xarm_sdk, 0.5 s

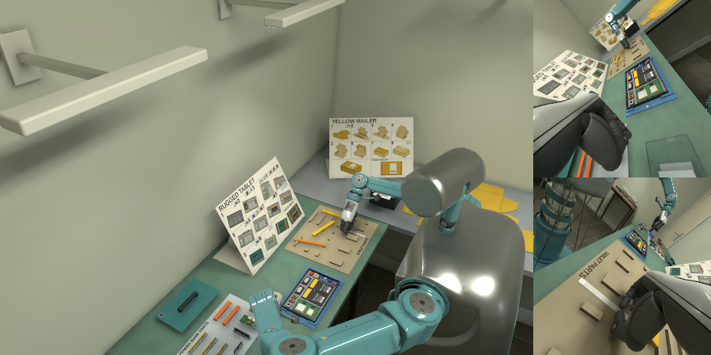R 458 -367 1, 1 0 -100, 8 100 0, 0, tips 18 35 106, 19 55 108, 7 44 68. L 457 220 71, 0 0 -100, -42 91 0, 0, tips 21 -44 80, 17 -47 124, 6 -43 74. Base. Camera 14 922 1145, 46 -70 -55, -84 -54 -2
right.set_servo_cartesian([458.3, -366.9, 1.1, 179.9, 0.4, 175.7])
right.set_gripper_position(0)
right.move_thumb(17.8, 34.6, 106.3)
right.move_index(18.9, 55.4, 107.6)
right.move_middle(6.6, 43.5, 68.2)
left.set_servo_cartesian([457.0, 219.8, 71.3, 179.8, 0.0, -154.9])
left.set_gripper_position(0)
left.move_thumb(21.1, -43.9, 80.2)
left.move_index(17.3, -47.4, 124.4)
left.move_middle(5.9, -43.2, 74.2)
base.move(0.0, 0.0, 0.0)

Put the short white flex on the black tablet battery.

right.set_servo_cartesian([457.1, -353.6, 22.2, 180.0, 0.4, 173.2])
right.move_thumb(18.8, 40.6, 104.0)
right.move_index(20.0, 49.4, 104.5)
right.move_middle(6.5, 44.6, 62.8)
left.set_servo_cartesian([457.0, 219.8, 71.4, 179.8, 0.0, -154.9])
left.move_thumb(21.4, -44.2, 80.5)
left.move_index(16.5, -48.2, 124.8)
left.move_middle(5.8, -43.2, 74.1)
